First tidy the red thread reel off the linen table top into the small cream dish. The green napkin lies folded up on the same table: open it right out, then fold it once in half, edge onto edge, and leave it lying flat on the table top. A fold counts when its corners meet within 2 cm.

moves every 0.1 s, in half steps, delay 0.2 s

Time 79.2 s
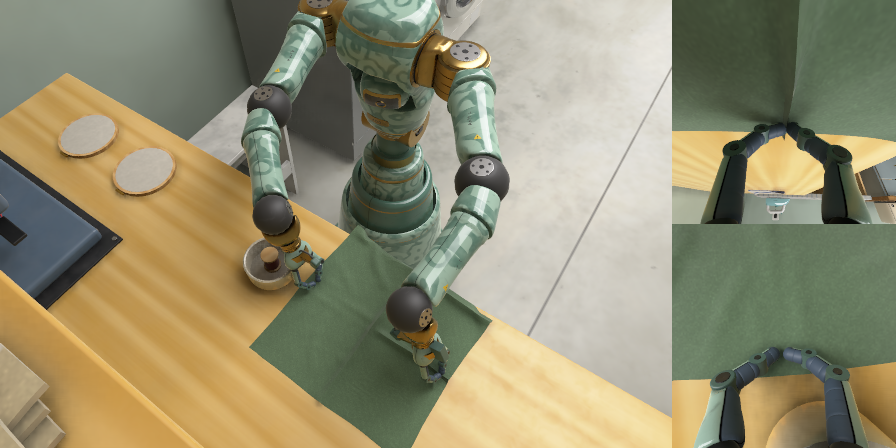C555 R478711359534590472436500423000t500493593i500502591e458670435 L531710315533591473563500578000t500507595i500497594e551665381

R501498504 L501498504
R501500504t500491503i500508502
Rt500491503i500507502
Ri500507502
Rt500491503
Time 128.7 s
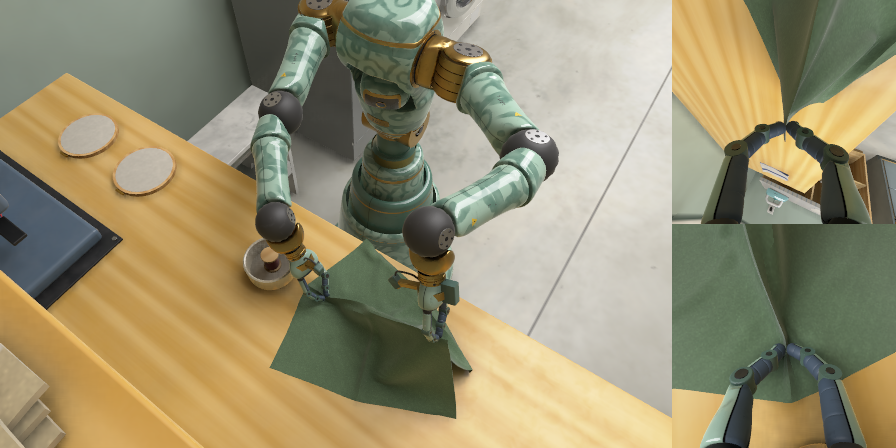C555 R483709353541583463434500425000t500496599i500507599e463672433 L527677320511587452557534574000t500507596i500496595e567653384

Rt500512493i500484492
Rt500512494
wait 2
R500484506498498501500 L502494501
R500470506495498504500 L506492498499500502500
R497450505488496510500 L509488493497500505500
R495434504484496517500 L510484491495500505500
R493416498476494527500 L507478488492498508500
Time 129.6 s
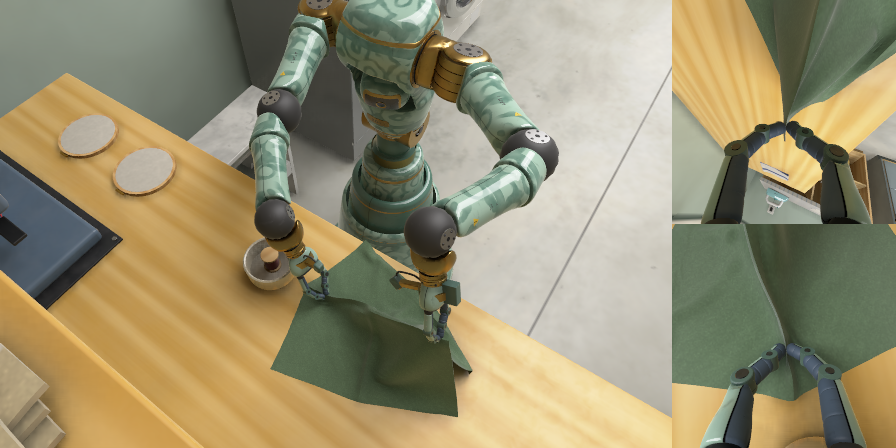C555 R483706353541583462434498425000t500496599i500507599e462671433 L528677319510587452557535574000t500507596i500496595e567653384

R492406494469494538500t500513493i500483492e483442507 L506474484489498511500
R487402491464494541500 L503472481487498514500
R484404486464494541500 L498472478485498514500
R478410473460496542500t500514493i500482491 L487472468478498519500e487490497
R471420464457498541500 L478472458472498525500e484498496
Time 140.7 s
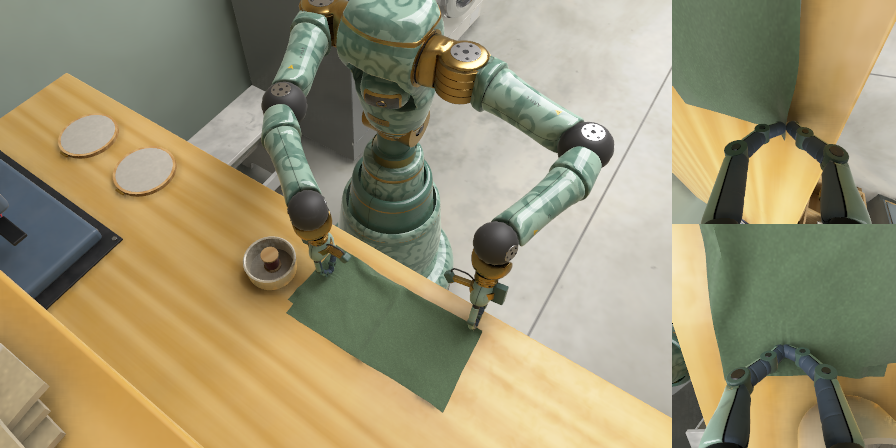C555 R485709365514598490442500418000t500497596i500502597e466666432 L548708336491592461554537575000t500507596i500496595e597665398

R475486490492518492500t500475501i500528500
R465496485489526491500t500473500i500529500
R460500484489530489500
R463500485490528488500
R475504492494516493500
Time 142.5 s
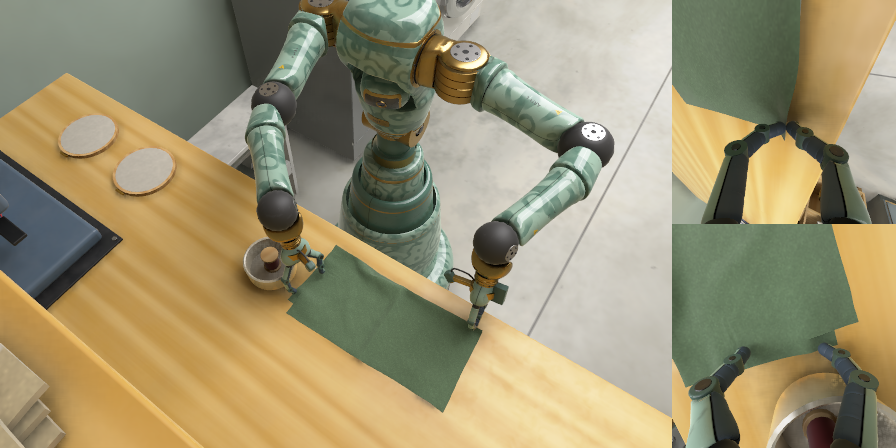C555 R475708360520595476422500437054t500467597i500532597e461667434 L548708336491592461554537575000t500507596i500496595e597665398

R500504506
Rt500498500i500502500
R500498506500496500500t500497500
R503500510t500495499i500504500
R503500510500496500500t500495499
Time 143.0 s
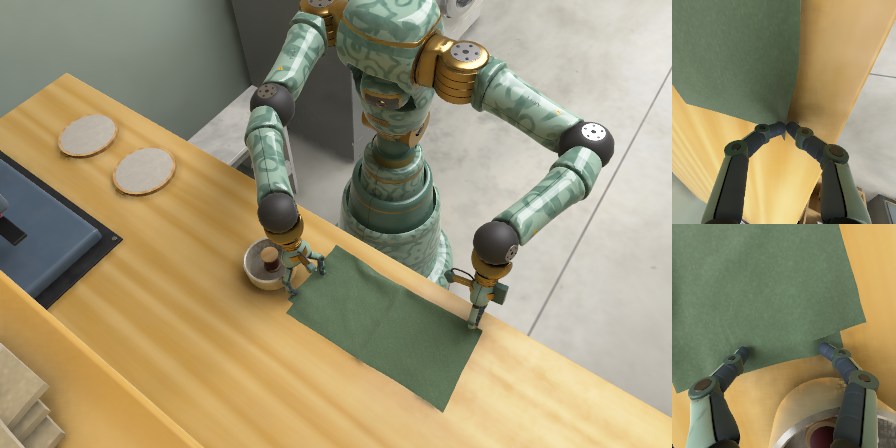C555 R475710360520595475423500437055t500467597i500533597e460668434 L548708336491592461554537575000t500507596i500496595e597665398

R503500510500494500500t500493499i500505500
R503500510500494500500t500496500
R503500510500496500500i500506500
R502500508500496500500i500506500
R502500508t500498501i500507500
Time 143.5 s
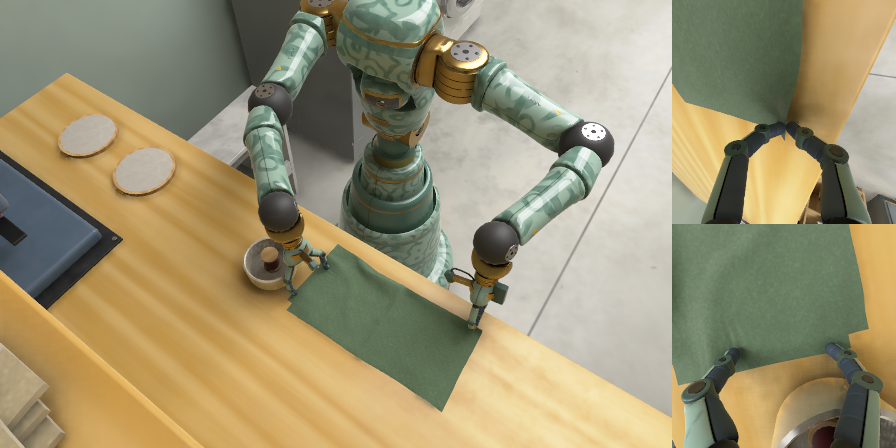C555 R476710361522595476426500433068t500459596i500538597e458668434 L548708336491592461554537575000t500507596i500496595e597665398

R503500510500496500500t500497501i500506500
Rt500497500
Rt500498500i500499500
Ri500497500
Rt500502500i500498501
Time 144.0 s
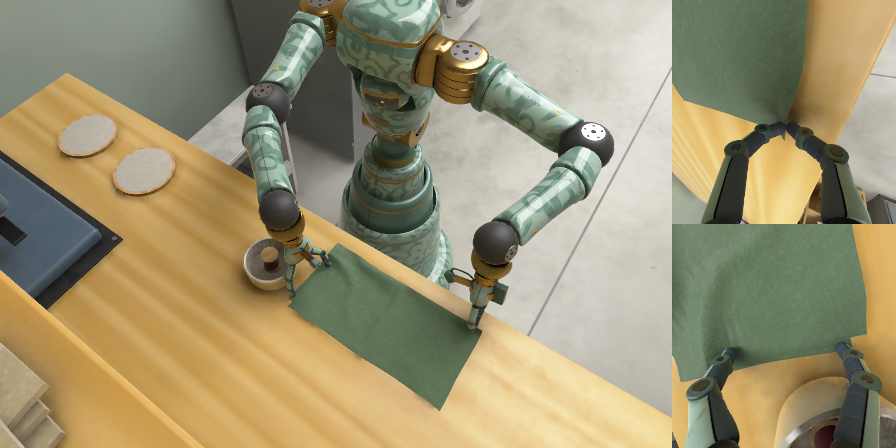C555 R476710362522595477428500431078t500457596i500546597e457668435 L548708336491592461554537575000t500507596i500496595e597665398

Rt500508501i500491502
Rt500510501i500488502
R502500506t500506501i500491502
R502500508500498500500t500497500i500500501
R502502508500496500500t500492499i500507499
R502500508t500490499i500509498
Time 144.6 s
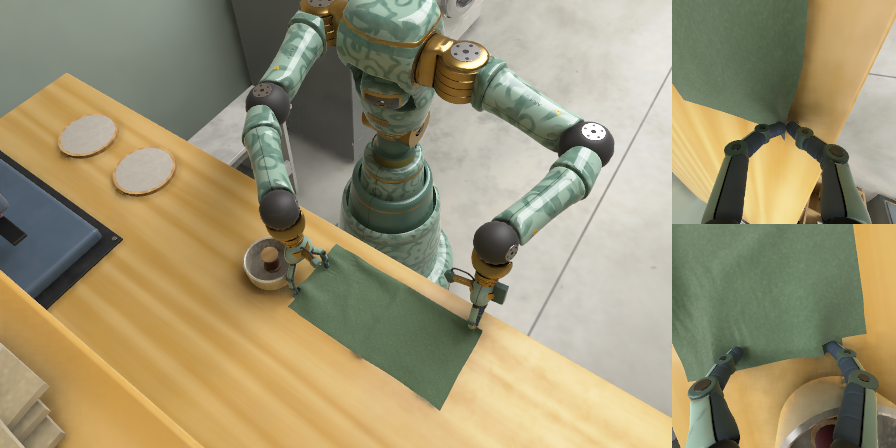C555 R477710362522595477428500431066t500462597i500539598e457668435 L548708336491592461554537575000t500507596i500496595e597665398

R502500508500498500500t500490499i500509498
R502500508t500493499i500507499
Rt500495499i500504499
Rt500498499i500499500
hold
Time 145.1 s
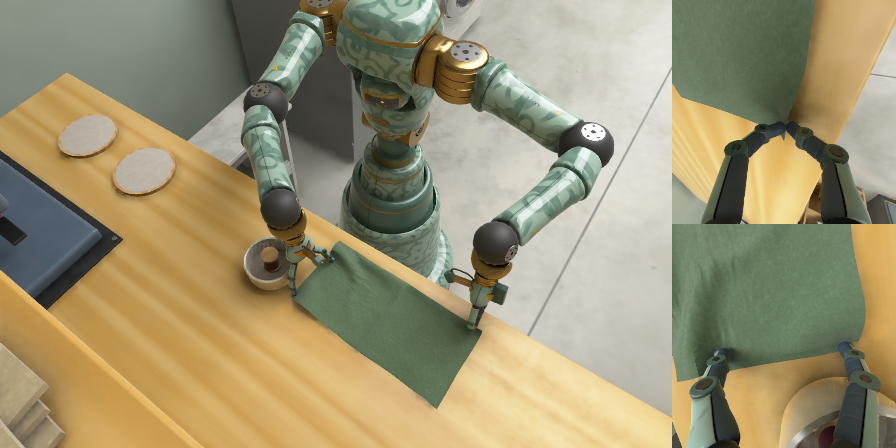C555 R477710363523595478430500429083t500450596i500549596e456669435 L548708336491592461554537575000t500507596i500496595e597665398

Rt500506502i500493503
Rt500512504i500486504
Rt500512504i500484504 Lt500495497i500504498
Rt500508502i500489502 Lt500502499i500497500
Rt500503501i500495501 Lt500509500i500488502
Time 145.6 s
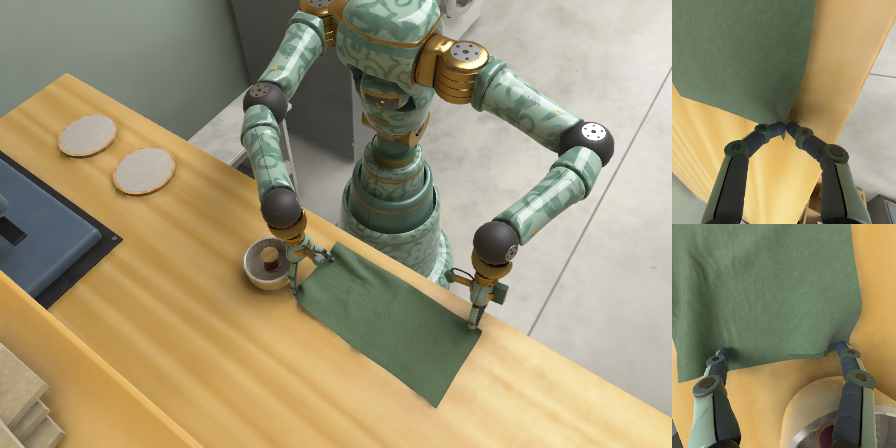C555 R477710363523595477429500429080t500454597i500544598e456669436 L548708336491592461554537575000t500507596i500496595e597665398

R501502504t500501500i500499500 Lt500512501i500485502
Rt500500499i500501499
Rt500499499i500502499 Lt500505500
hold
Rt500500499 Li500499500
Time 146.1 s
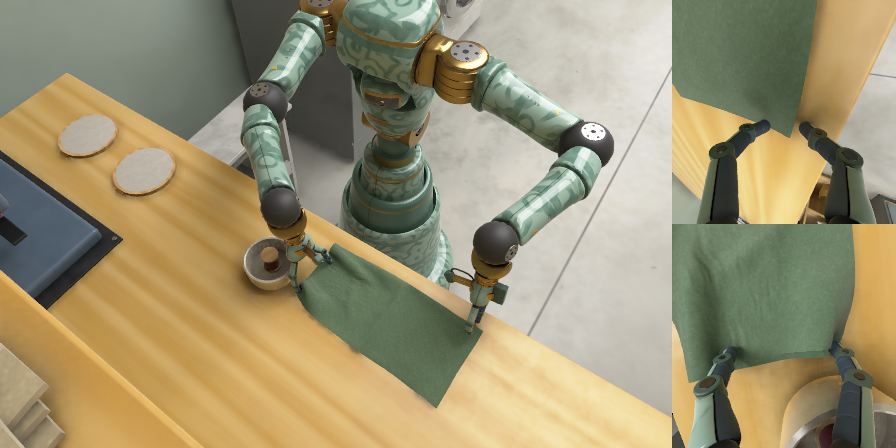C555 R477710363523595477429500429073t500457598i500541598e456669435 L548708336491592461554537575024t500518597i500483597e597665398

R499494504i500501499 L502494506
R499484504 L506486513
R500468508 L513474511502500501500
R503450512t500495500i500506499 L525458499507502504500
R504440515 L533448483512504507500
R504458513 L522462483510504507500
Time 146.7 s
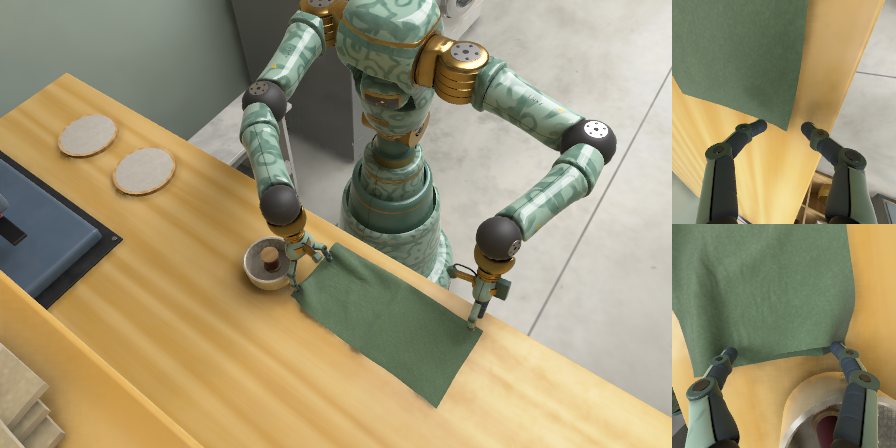C555 R477706363523595478429500429074t500457597i500542597e455667436 L550705337491592462554537576027t500519596i500481597e598665399

L507484494505502503500
hold
R499498504
L501498502
R497484513 L511490480496502507500
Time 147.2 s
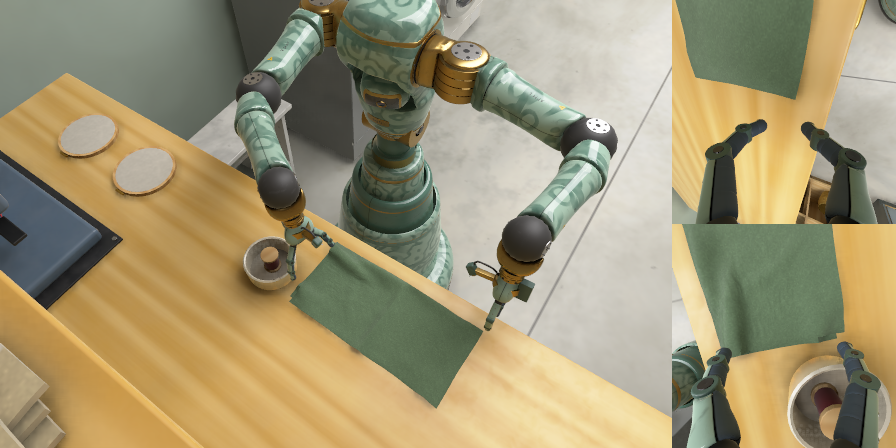C555 R478698365523595478429500429083t500452597i500548597e454663436 L554698334486594468554534577027t500519596i500481597e598663399

R494464524 L526482451491506519500
R492450529 L535476432488508524500
R490448532 L536476428486508525500
R490448532 L536476428487508527500
R492448529 L536476428489508526500
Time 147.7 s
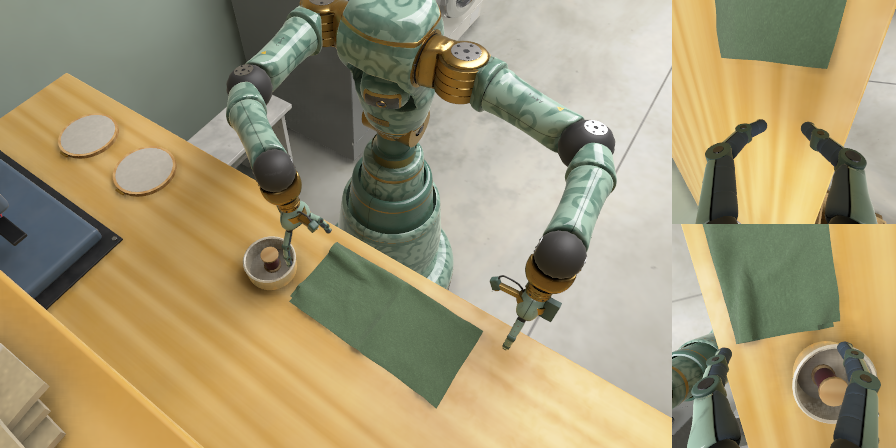C555 R477691369523595477429500429083t500452597i500548597e449660439 L560695323472589464552546572027t500519596i500481597e596663398

R494464522 L526482451490504517500
R497484511 L512492482
L504496501498500501500
hold
hold
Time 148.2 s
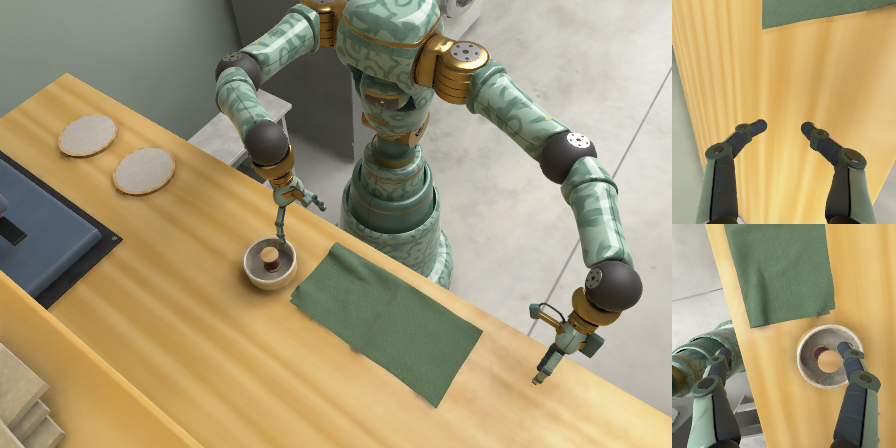C555 R475682374523595478429500429083t500452597i500548597e445656442 L566691310457580458547559566027t500519596i500481597e587663391

hold
hold
R499500502
hold
hold
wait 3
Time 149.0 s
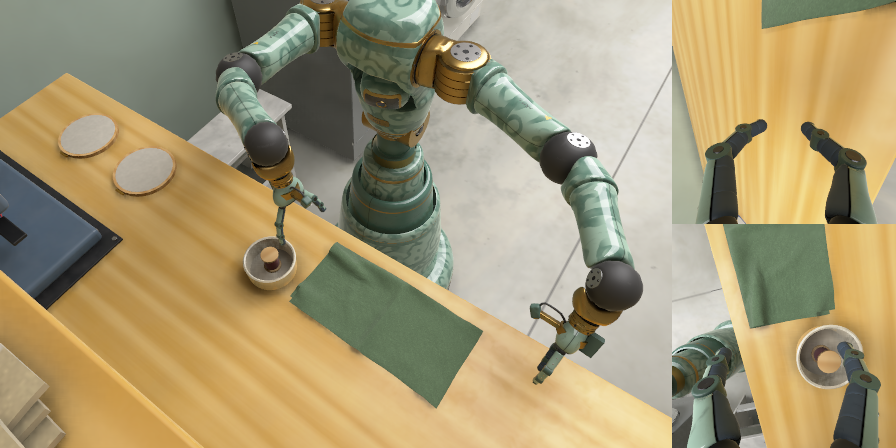C555 R475682374523595478429500429083t500452597i500548597e445656442 L566691310458580458547559566027t500519596i500481597e587663391

hold
hold
hold
hold
hold
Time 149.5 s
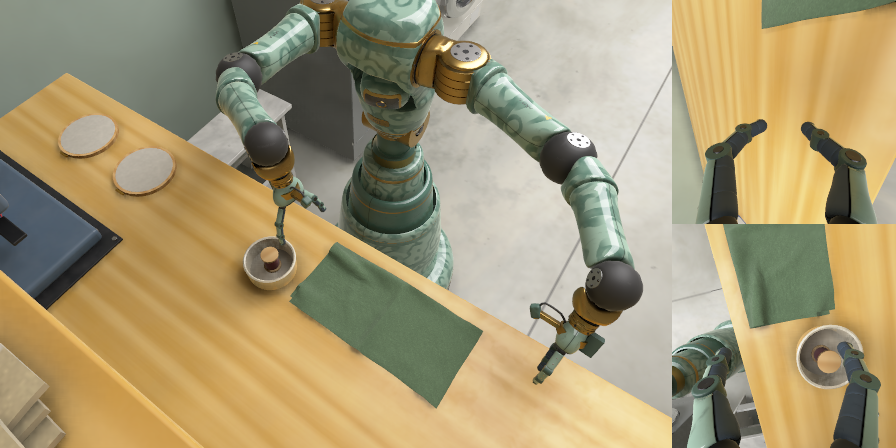C555 R475682374523595478429500429083t500452597i500548597e445656442 L566691310458580458547559566027t500519596i500481597e587663391

done
